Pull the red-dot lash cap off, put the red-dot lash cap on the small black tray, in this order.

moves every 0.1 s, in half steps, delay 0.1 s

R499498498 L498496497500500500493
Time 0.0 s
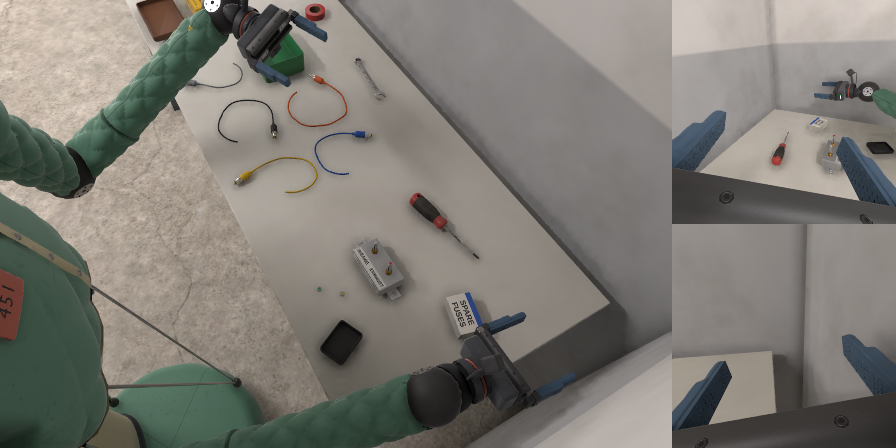C559 R586693305592507538538480410110e419726255 L486653434580507440441527424110e348710409

L503498489501500502500
L509504476503498505486
L520512454505496513500
L532522431506494519493
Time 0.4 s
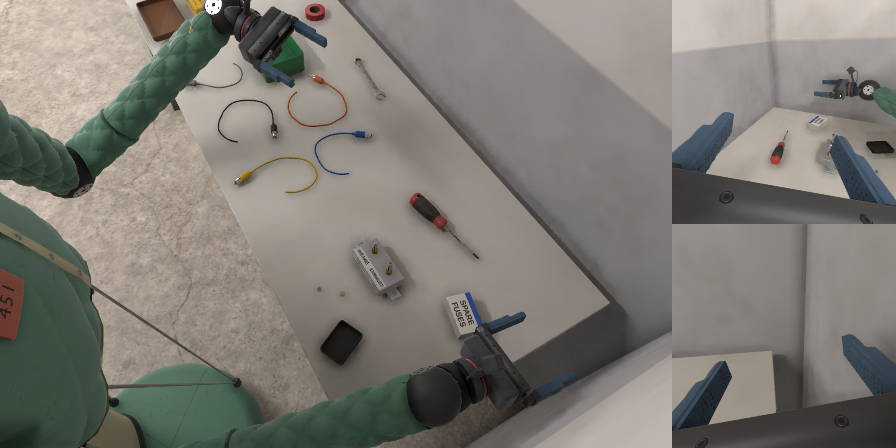C559 R586693306592507538538480410110e419726255 L487654431580510441440526424096e347710410

L539528416507492524500e502494512
L544534408509490527493e510496513
L543536406510490529500e520496514
L543538406509492527492e530498513
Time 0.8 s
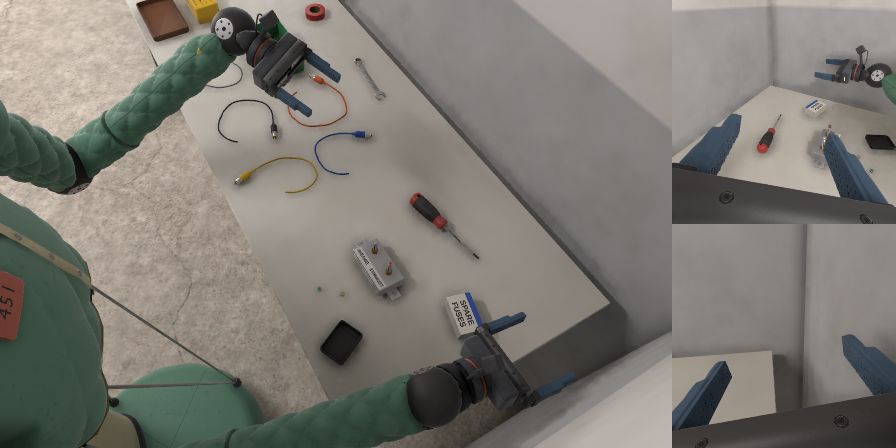C559 R586693305592507538538480410110e419726255 L495661414580527446441520422082e347709412

L542540407507492528500e541504507
L542544407508492530493e552508503
L543544406510490529500e563512497
L542546407509492527493e569514488
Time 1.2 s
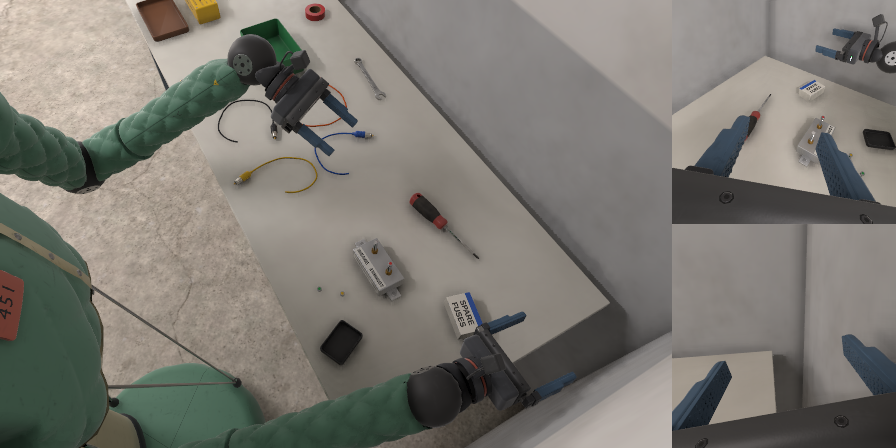C559 R586693306592507538538480410110e419726255 L505672393575548454443512419067e357710412

L542546407509492527500e577518482
L541548410510492529493e583516476
L542550412510492529500e584516470
L542552412510492529493e589516466
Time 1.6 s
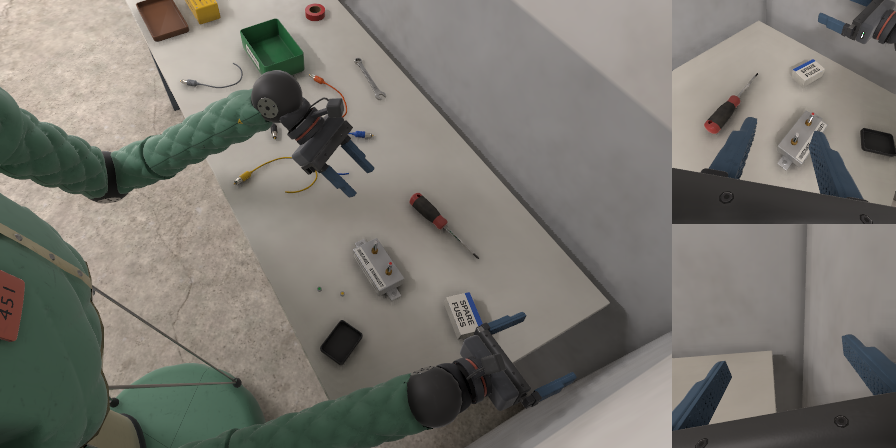C559 R586693306592507538538480410110e418726255 L514682374566565462446506416053e372714407

L541554415509490527500e587516462
L540552420509492527500e583512460
L538548430507492524500e577508458
L532542443506494519500e564506466
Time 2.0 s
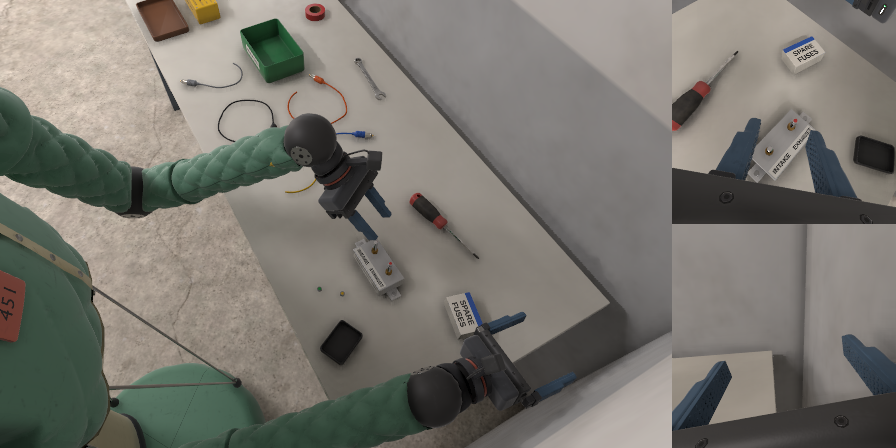C559 R586693306592507538538480410110e418726255 L522693358555578470450502413046e388717398

L521532460504496516500e546504476
L515520473503498510500
L508510486503498505500
hold
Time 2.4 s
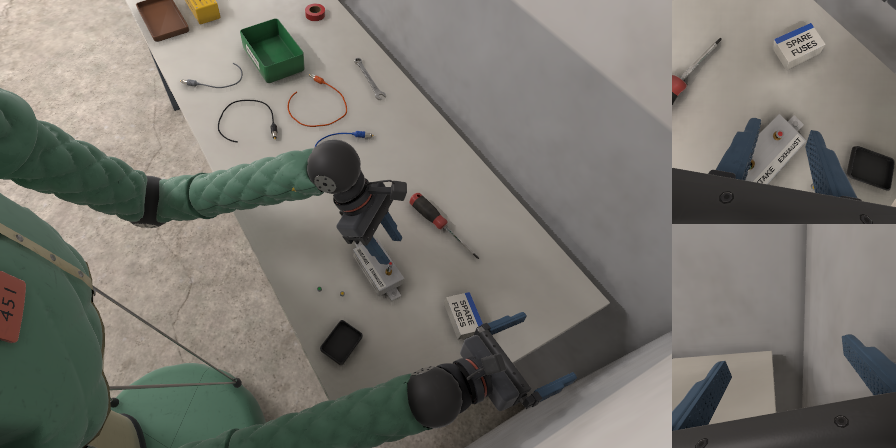C559 R586693305592507538538480410110e418726255 L526699352549583474452500412046e394717394

hold
hold
L499498498
hold
L498496497
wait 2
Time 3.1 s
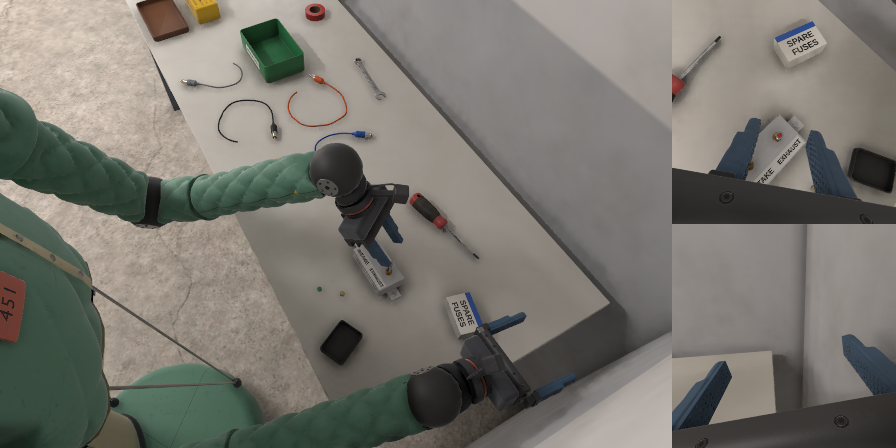C559 R586693305592507538538480410110e418726255 L526699352549583474452500412046e394717394

R498496497 L499498498500500500493
L502508496
L506518494500500500485
R499498498 L508530493
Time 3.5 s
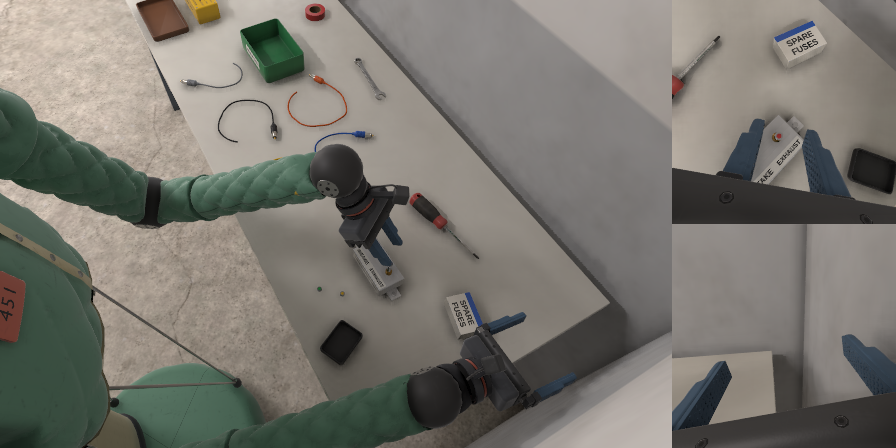C559 R586693305592507538538480410110e418726255 L526700352549583474452500412031e394717394

L508538493500500500493
L504538495e490506490
L502530499e491504489
L500520500
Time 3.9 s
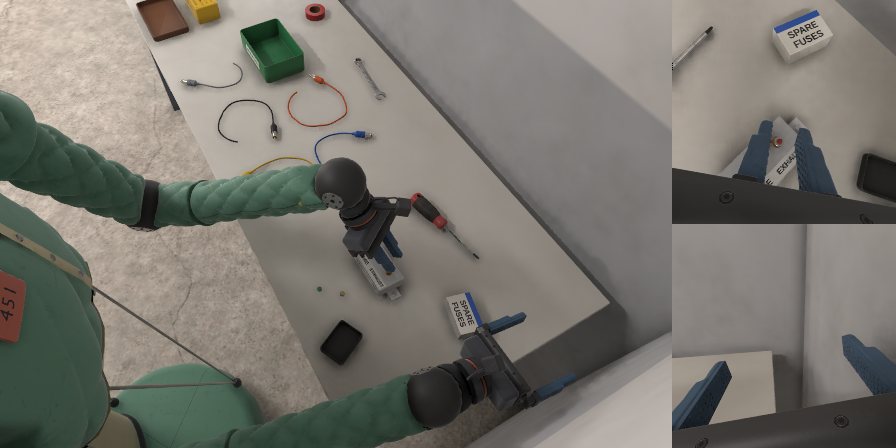C559 R586693305592507538538480410110e418726255 L528708351549583473452500412024e392718392

L499512498
hold
hold
hold
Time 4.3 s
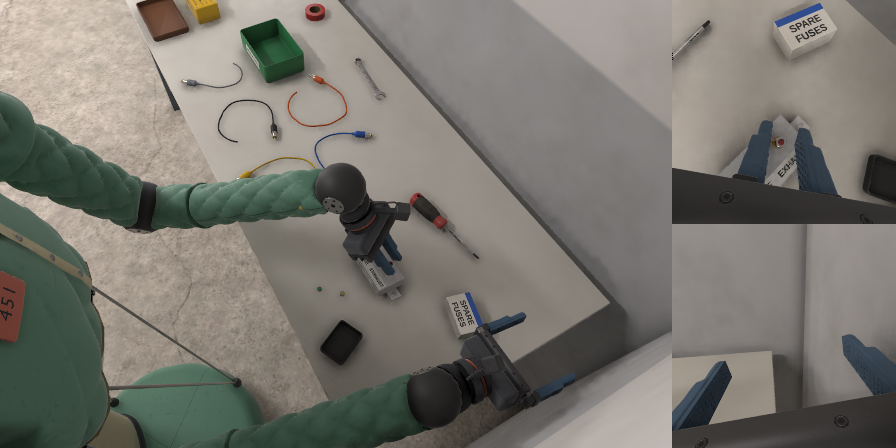C559 R586693305592507538538480410110e418726255 L528711351549583474452500412024e390719392

hold
hold
hold
hold
L499496498500500500476
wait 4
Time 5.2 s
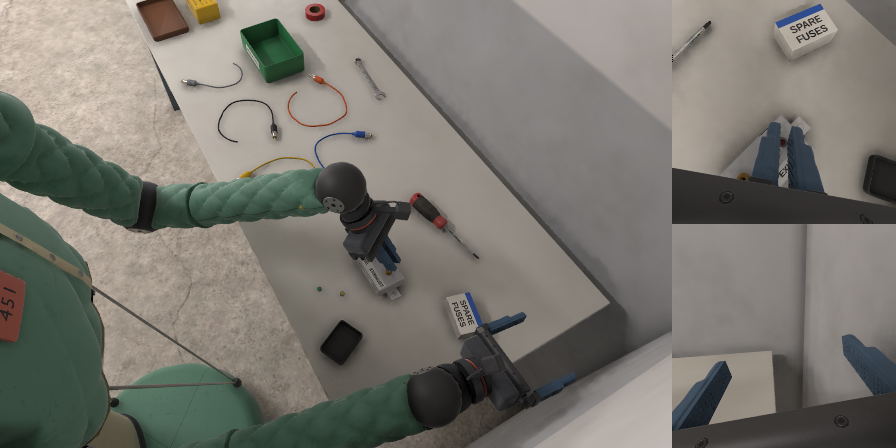C559 R586693305592507538538480410110e418726255 L528710351549583474452500412009e391718392

hold
L496494498
L496490498
L496482498
L498472497
L499468498
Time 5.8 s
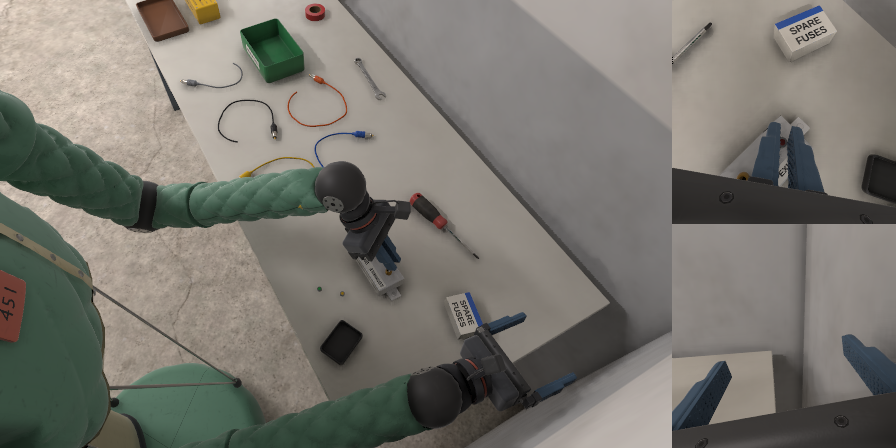C559 R586693305592507538538480410110e418726255 L528709351549583474452500412009e391718392

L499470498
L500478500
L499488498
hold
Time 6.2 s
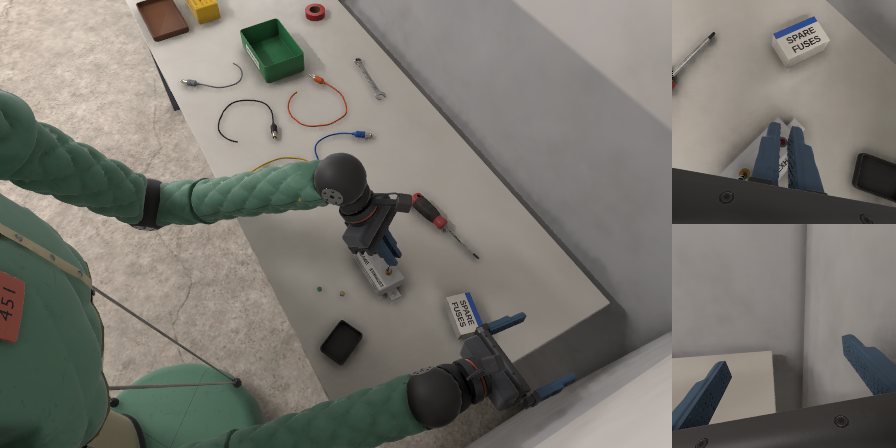C559 R586693305592507538538480410110e418726255 L528704351549583474452500412009e394717393

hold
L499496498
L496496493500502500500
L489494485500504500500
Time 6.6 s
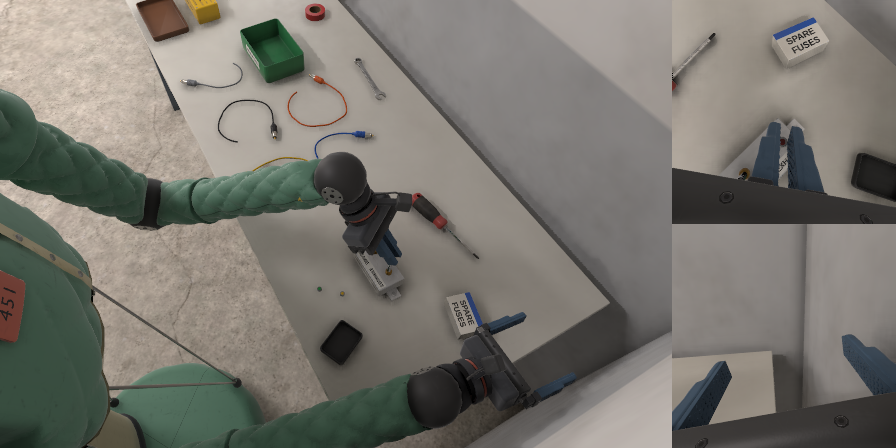C559 R586693305592507538538480410110e418726255 L528703351549583474452500412009e394717393

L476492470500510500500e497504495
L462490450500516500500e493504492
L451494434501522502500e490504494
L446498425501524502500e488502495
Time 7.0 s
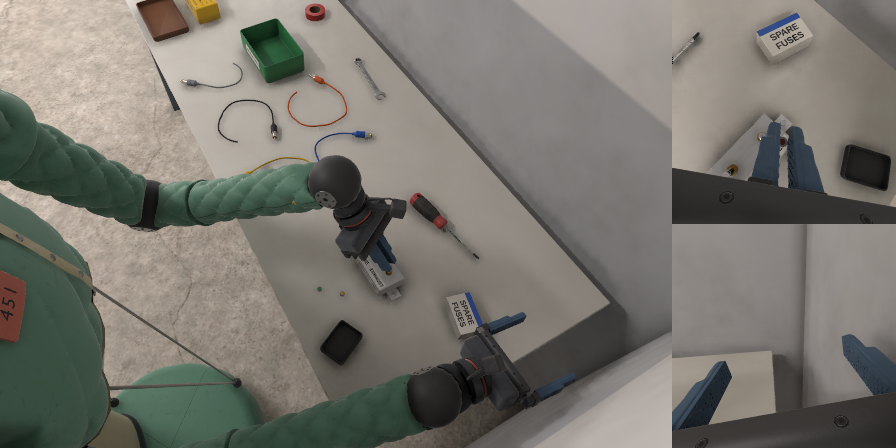C559 R586693305592507538538480410110e418726255 L522702344546583470445500416009e391718392

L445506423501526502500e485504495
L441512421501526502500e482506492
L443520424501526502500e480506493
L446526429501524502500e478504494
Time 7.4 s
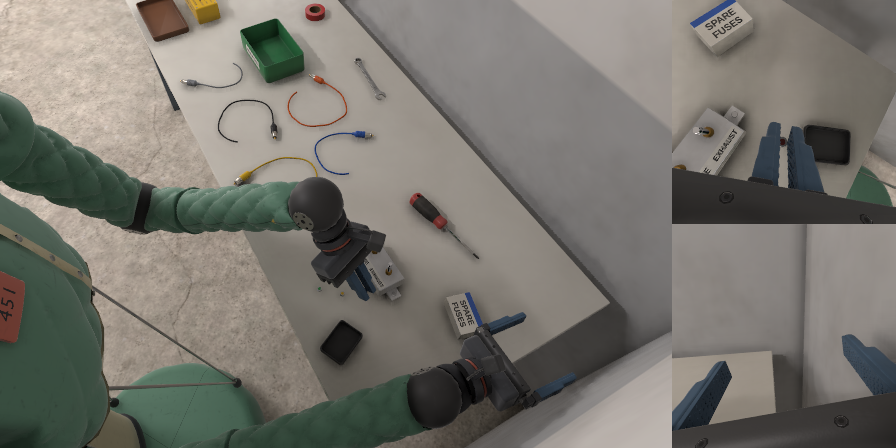C559 R586693305592507538538480410110e418726255 L512704331540584464433500426009e388719391

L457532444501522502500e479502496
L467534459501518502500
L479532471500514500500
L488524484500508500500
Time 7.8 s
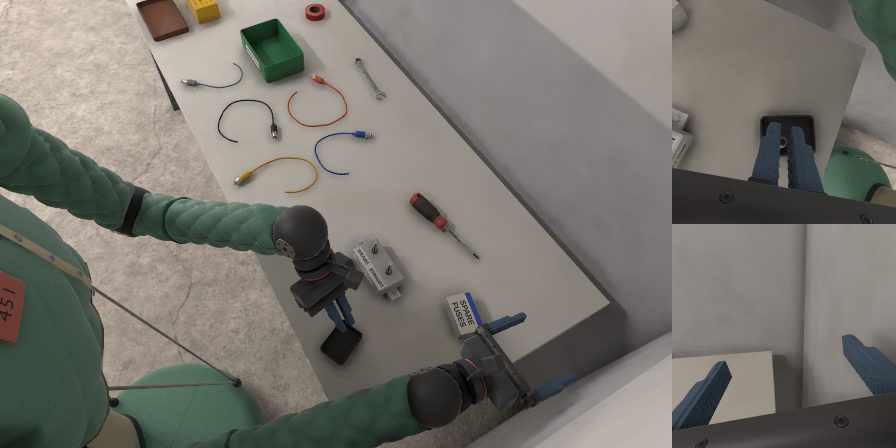C559 R586693305592507538538480410110e418726255 L503710319533585459422500437009e383720390

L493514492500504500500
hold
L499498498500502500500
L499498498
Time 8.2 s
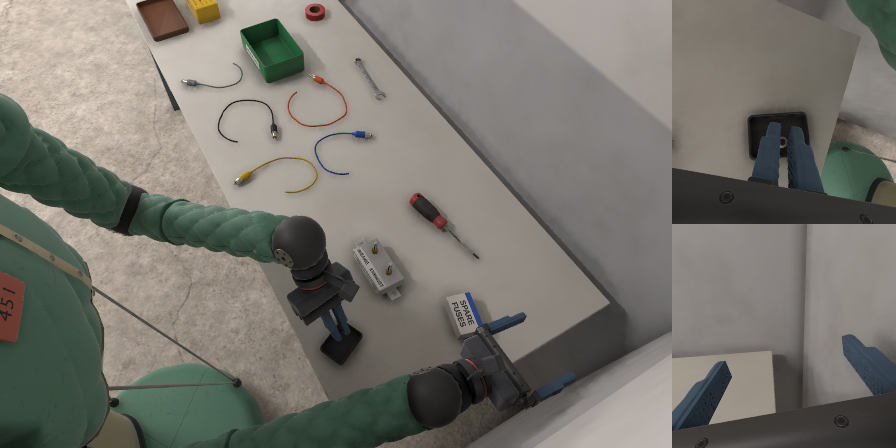C559 R586693305592507538538480410110e418726255 L501714317532585458420500440009e381720391

hold
L498504497
L500512496
L502526495
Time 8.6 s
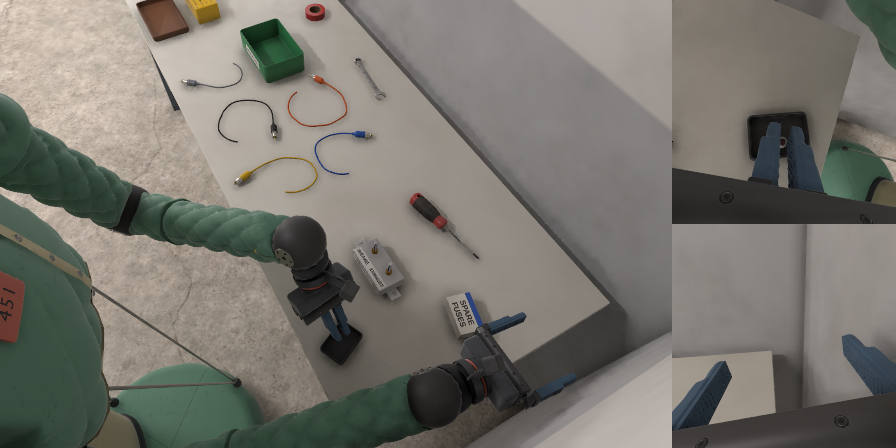C559 R586693305592507538538480410110e418726255 L501715317531585457419500441009e381720391

L504536495
L502540496e488504491
L501534497
L499526498
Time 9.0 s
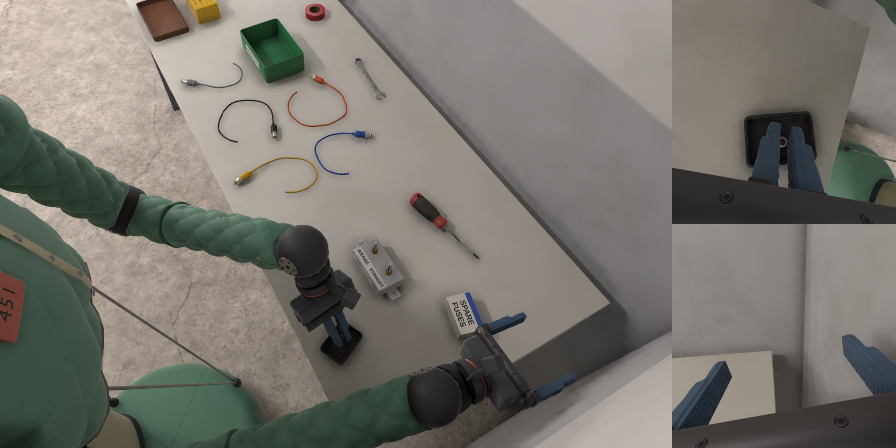C559 R586693305592507538538480410110e418726255 L502721316531585457419500441009e379720390

L500516500
L499508498
hold
hold
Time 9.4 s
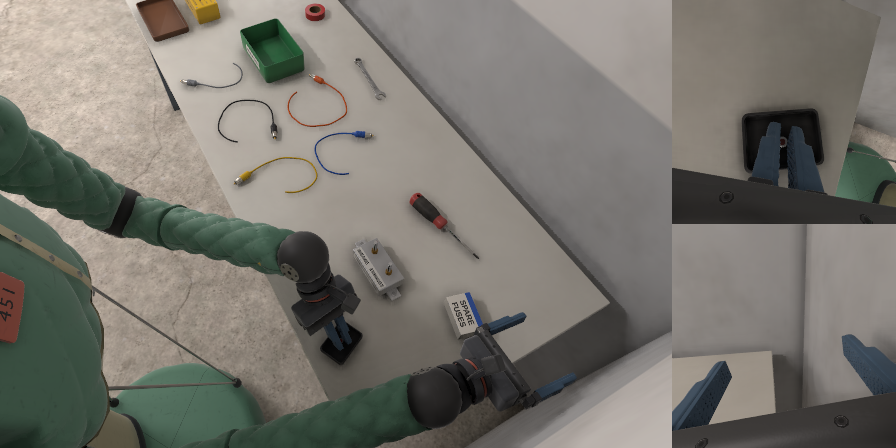C559 R586693305592507538538480410110e418726255 L502726316532585457419500441009e377720390

hold
L499498498500500500510
L499498498500500500509
hold
hold
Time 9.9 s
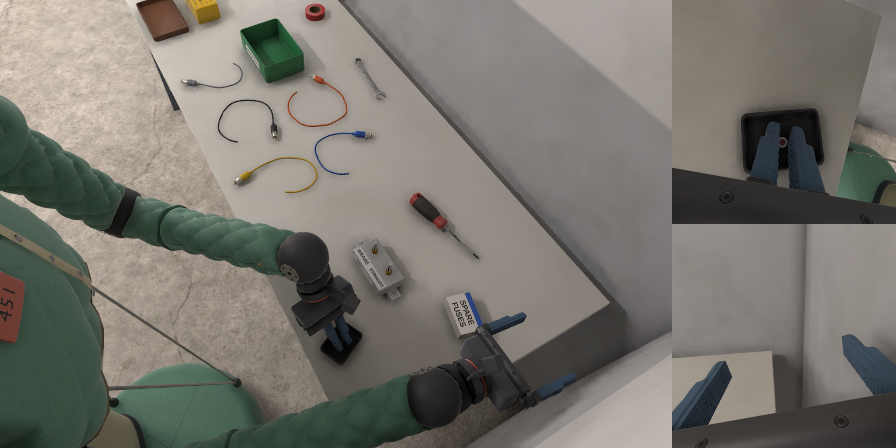C559 R586693305592507538538480410110e418726255 L502726316531585457420500441019e377720390

L499492498
L497480499
L495462503
L492440509
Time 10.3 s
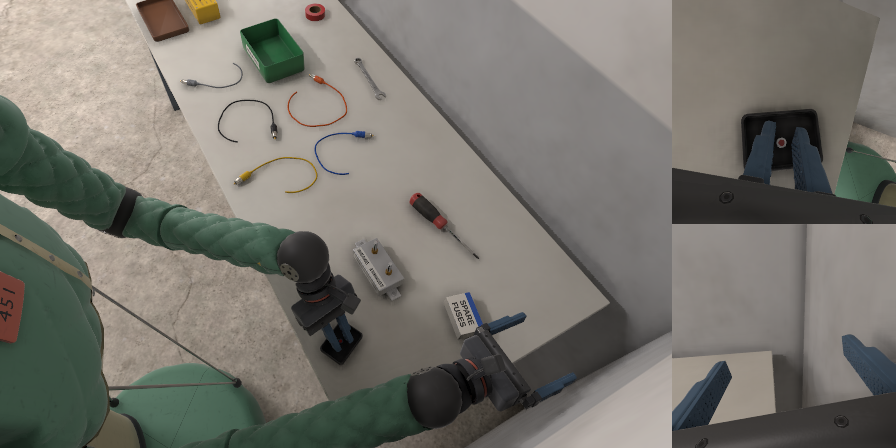C559 R586693305592507538538480410110e418726255 L502724316531585457419500441018e378720390

L488428516500500500528e520496511
L482426522e517494513
L478438522e511494515
L483456519
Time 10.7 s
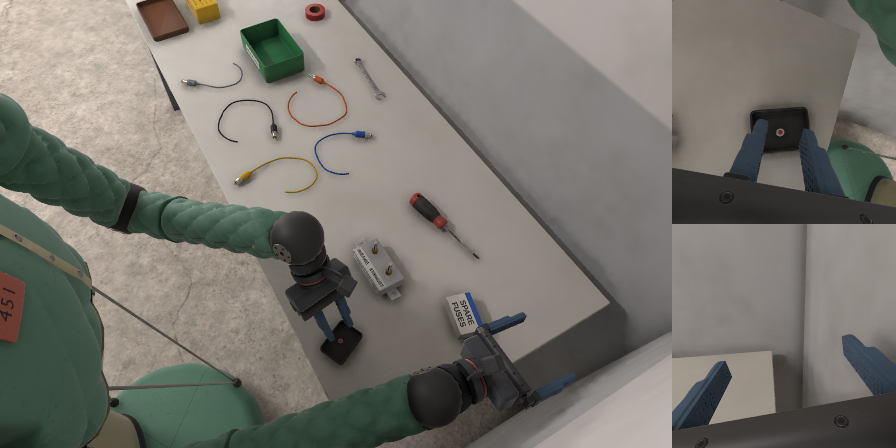C559 R586693305592507538538480410110e418726255 L500712319532585457420500441043e381719392

L490476510
L495490503
hold
hold
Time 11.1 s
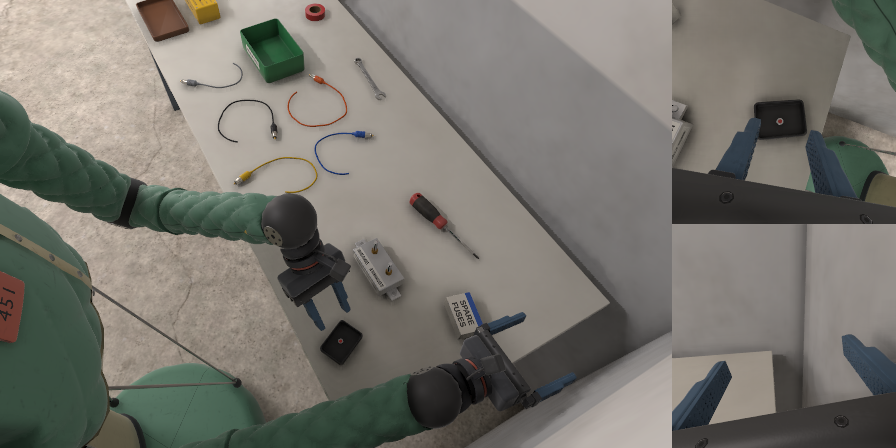C559 R586693305592507538538480410110e418726255 L498706322531585457419500441046e381719395

hold
hold
hold
hold
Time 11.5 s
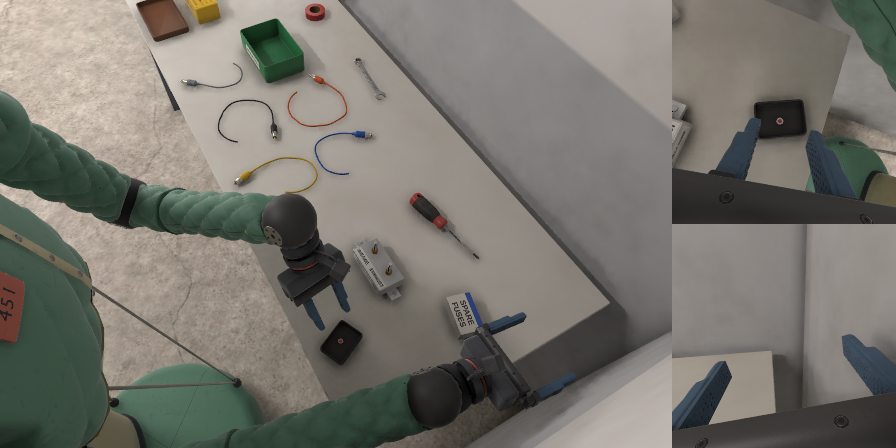C559 R586693305592507538538480410110e418726255 L498706322531585457419500441046e381719395

hold
hold
hold
hold
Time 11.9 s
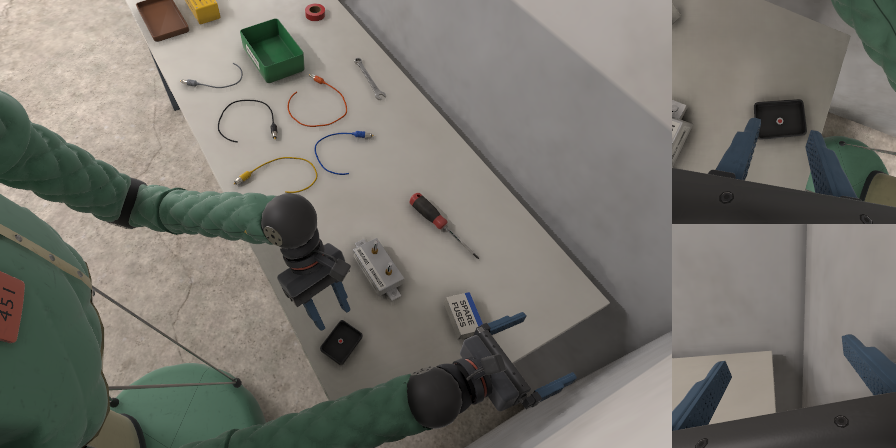C559 R586693305592507538538480410110e418726255 L498706322531585457419500441046e381719395

done
